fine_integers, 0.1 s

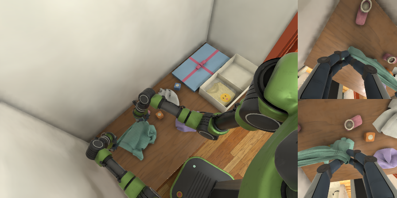R 555 -135 194, 0 0 -100, -36 -93 0, 0, tips 0 -5 146, 12 6 148, -12 4 147. L 614 92 193, -1 1 -100, 30 -95 -1, 0, tips 0 1 145, 12 -4 146, -12 -1 146. Base. Camera 185 80 1257, 35 -29 -89, -83 -54 -15
55450,-13492,19418,-30856,5714,86,0,0,-484,14601,1152,581,14754,-1151,416,14729,61422,9207,19347,-30966,-4829,106,0,0,148,14450,1151,-431,14600,-1152,-91,14554,0,0,0

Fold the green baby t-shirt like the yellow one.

57397,-14069,15888,-30850,5738,14,0,0,2060,13071,1152,-1525,13674,-1151,-1590,13690,63463,8707,15860,-31006,-4774,-16,0,0,-1972,13108,1151,1218,13732,-1152,1427,13726,-1,24,3
